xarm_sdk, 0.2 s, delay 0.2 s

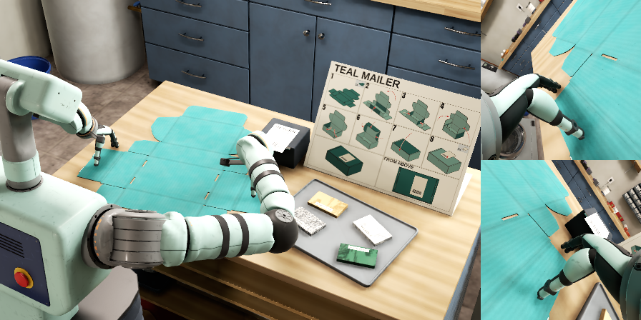R 602 -202 19, -5 -1 -100, 96 27 -5, 81, tips 13 -10 103, 18 89 104, 3 90 105. L 517 244 18, -5 -1 -100, -99 -10 5, 81, tips 13 10 103, 18 -89 104, 3 -90 105. Base. Camera -610 -846 1178, 68 39 -62, 48 -88 -2
right.set_servo_cartesian([602.0, -201.6, 19.0, -177.0, -0.1, 105.4])
right.set_gripper_position(850)
right.move_thumb(12.6, -10.4, 103.3)
right.move_index(17.8, 89.0, 104.3)
right.move_middle(3.4, 89.7, 105.3)
left.set_servo_cartesian([517.3, 244.4, 17.9, 177.2, -0.2, -84.4])
left.set_gripper_position(850)
left.move_thumb(12.7, 10.3, 103.3)
left.move_index(17.8, -89.1, 104.3)
left.move_middle(3.4, -89.6, 105.2)
base.move(0.0, 0.0, 0.0)

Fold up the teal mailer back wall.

right.set_servo_cartesian([602.1, -201.5, 15.5, -176.9, -0.1, 105.4])
left.set_servo_cartesian([517.4, 244.5, 14.3, 177.1, -0.2, -84.4])
base.move(0.1, 0.0, 0.0)
